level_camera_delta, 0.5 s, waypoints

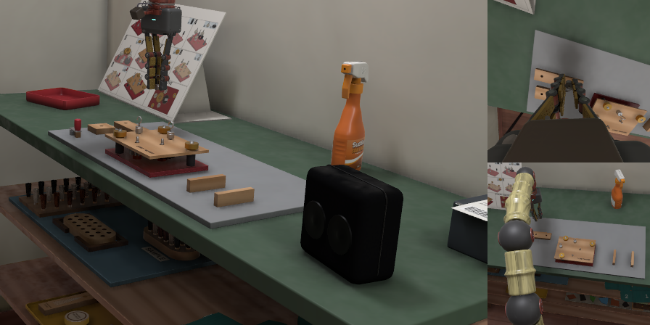R -189 288 1767, 0 100 0, 81 0 -58, 14. Base. Camera 435, 2 26 97, 100 -7 0

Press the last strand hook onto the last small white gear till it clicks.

R493500315499536500486 B500500500
